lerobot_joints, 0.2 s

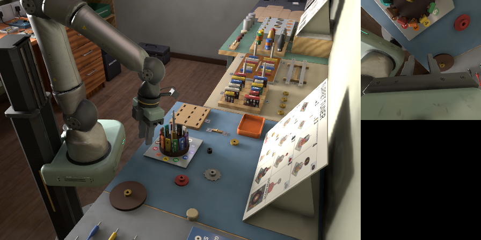R joints 8 -11 -9 135 -10 63 -49, 280 -107 113, -13 -10 -99, 62 -79 -1, 31. Torso joints 370. Base. Camera 433 -862 703, -5 82 -57, 100 5 -1
{"j1.pos": 7.7, "j2.pos": -11.4, "j3.pos": -8.8, "j4.pos": 134.9, "j5.pos": -10.4, "j6.pos": 62.7, "j7.pos": -49.2, "grip.pos": 29, "t1.pos": 370.5, "forward.pos": 0.0, "left.pos": 0.0, "turn_left.pos": 0.0}

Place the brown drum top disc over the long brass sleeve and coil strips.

{"j1.pos": 12.3, "j2.pos": -11.3, "j3.pos": -18.9, "j4.pos": 135.7, "j5.pos": -9.2, "j6.pos": 56.7, "j7.pos": -63.9, "grip.pos": 34, "t1.pos": 370.5, "forward.pos": 0.1, "left.pos": 0.1, "turn_left.pos": 0.0}
